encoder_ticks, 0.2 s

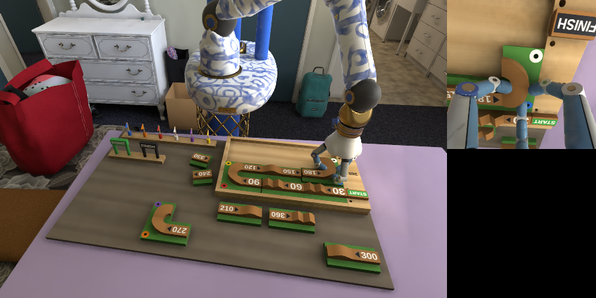R joints -63 55 -25 93 32 39 -39, 417 353 43, 0 -1 -100, 49 87 0, 27, tips 0 -25 133, 17 11 131, -17 10 132. Torso joints 577. Base. Camera 982 78 594, -76 -5 -65, -7 100 0
1336,2670,1762,3110,2415,2497,1599,27,0,-25,133,17,11,131,-17,10,132,577,0,0,2048

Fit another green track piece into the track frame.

1339,2677,1765,3104,2417,2495,1599,12,0,-14,127,15,2,128,-14,1,128,577,0,0,2048
